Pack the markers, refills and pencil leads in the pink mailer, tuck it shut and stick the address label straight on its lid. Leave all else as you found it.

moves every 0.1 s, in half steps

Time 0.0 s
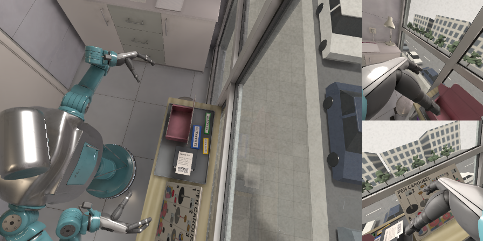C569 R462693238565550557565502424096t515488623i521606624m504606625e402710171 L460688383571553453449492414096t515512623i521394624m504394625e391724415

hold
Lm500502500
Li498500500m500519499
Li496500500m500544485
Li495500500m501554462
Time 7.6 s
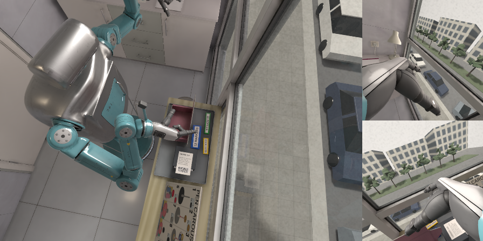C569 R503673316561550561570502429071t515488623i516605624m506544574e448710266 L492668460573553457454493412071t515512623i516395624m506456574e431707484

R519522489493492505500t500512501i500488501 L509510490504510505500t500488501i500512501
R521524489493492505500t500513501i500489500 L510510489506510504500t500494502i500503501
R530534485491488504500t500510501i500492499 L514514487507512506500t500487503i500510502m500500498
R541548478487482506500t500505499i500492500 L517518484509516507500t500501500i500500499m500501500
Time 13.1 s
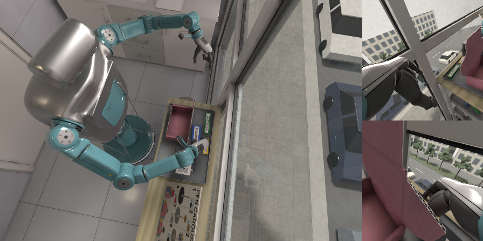C569 R527752318493589545598497521014t516527623i516568624m506543568e439722267 L532716415497591460417520552052t516499624i515407625m506457574e454707473

Rm500500506 L503502497
Rm500500502
R500500500m500500502
hold
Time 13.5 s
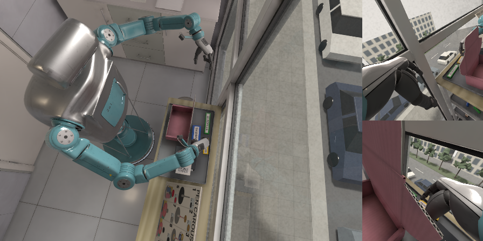C569 R527751318493589545598497521022t515521625i515573625m506543573e440722268 L533716414498592460418521553052t516499624i515407625m506457574e454707472

R500502500t500494500i500505500
R498506501t500489500i500511500
R496512500
R494518501499500503500
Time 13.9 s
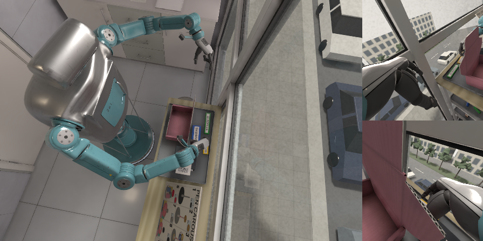C569 R527752318493589545598497521035t515512625i515582625m506543574e439723268 L533716414498592460418521553052t516499624i515407625m506457574e454707472

R494522501
R494524501499502503500
R494524501499502503500
R492524501
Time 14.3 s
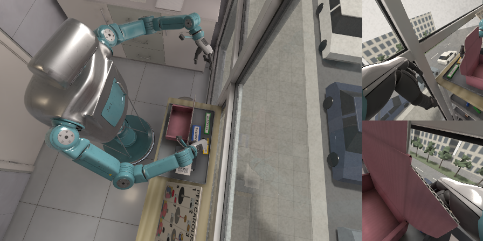C569 R526756318492589545598499520038t515510625i515584625m506543574e438724268 L533716414498592460418521553052t516499624i515407625m506457574e454707472

R494526502498500501500
R496526502
R498524501
R500524500
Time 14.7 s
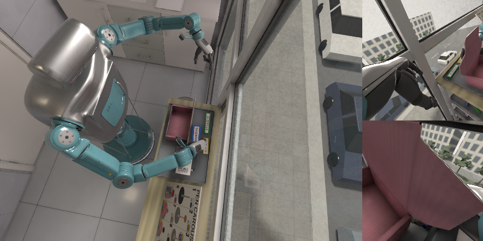C569 R525762318491589544598500520038t515510625i515584625m506543574e437726269 L533716414498592460418521553052t516499624i515407625m506457574e454707472

R500518500
R500512500t500502500i500499500
R500506500t500506500i500493500
R500504500i500489500
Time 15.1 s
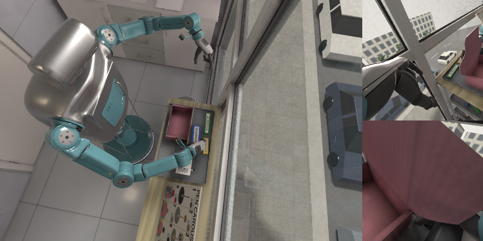C569 R525765318491589544598500520035t515512625i515582625m506543574e436727270 L533716414498592460418521553052t516499624i515407625m506457574e454707472

R500504500i500495500
Rt500502500i500499500
Rt501507499i501495499m500500498
Rt500511499i501490499m500500497
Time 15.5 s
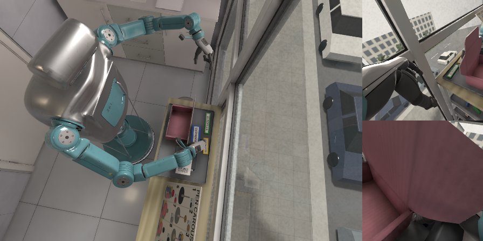C569 R525766318491589544598500520031t516515625i515578625m506543573e436727270 L533716414498592460418521553052t516499624i515407625m506457574e454707472

R500500500t500511498i501489498m500500497
Rt500513498i501487498m500500497
Rm500500497
R502492499m500500497
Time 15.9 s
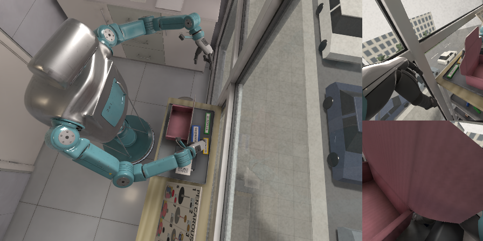C569 R525766318491589544598500520030t515515624i515577625m506544569e436727270 L533716414498592460418521553052t516499624i515407625m506457574e454707472

R505480496m500500497
R508470494500502500500
R509466496m500500497
R509462500
